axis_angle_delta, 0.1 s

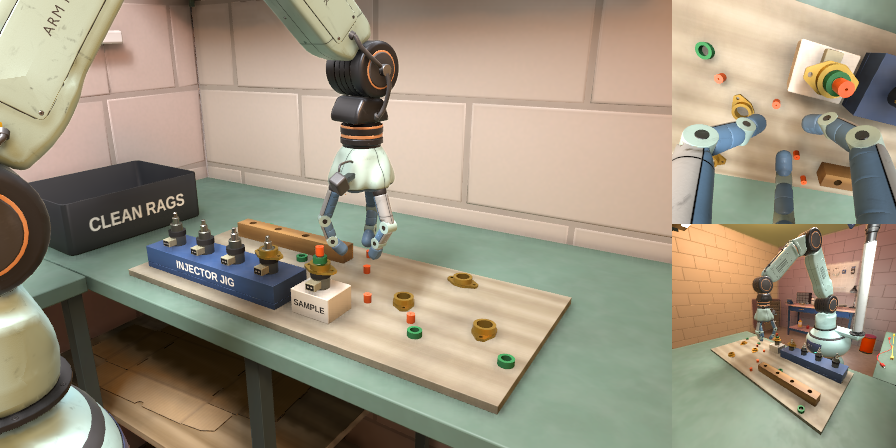R 444 22 104, -1 1 -100, -2 100 1, 40, tips 0 -28 147, 24 14 147, -24 14 147. Base. Camera -40 -561 398, 57 76 -33, 79 -61 -2

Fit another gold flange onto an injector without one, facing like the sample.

position: 2.3 -2.6 -1.3; rotation: -0.06 -0.04 -1.00 8.1; gripper: 4.0; thumb: 0.0 0.0 0.0; index: 0.0 0.0 0.0; middle: 0.0 0.0 0.0
base: 0.0 0.0 0.0
